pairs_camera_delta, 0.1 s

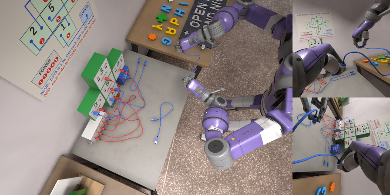R 183 -284 1001, -41 -12 90, -78 56 -27, 1, tips 14 36 124, 16 60 125, 6 45 62, -10 43 55. L 224 -104 994, -38 -43 82, 71 43 56, 1, tips 18 -35 124, 16 -58 127, 7 -45 62, -10 -43 55. Base. Camera 1094, -1 -36 -93

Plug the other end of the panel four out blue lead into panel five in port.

R: position x=+0 y=+1 z=+0 grip=-1 thumb thumb_x=+3 thumb_y=+21 thumb_z=-8 index index_x=+4 index_y=-20 index_z=-8 middle middle_x=+0 middle_y=+0 middle_z=+0 ring ring_x=+0 ring_y=+0 ring_z=+0 | L: position x=+0 y=+0 z=+0 grip=-1 thumb thumb_x=+1 thumb_y=-11 thumb_z=-4 index index_x=+1 index_y=+11 index_z=-3 middle middle_x=+0 middle_y=+0 middle_z=+0 ring ring_x=+0 ring_y=+0 ring_z=+0 | base forward=+2 left=+5 turn_left=-0.2
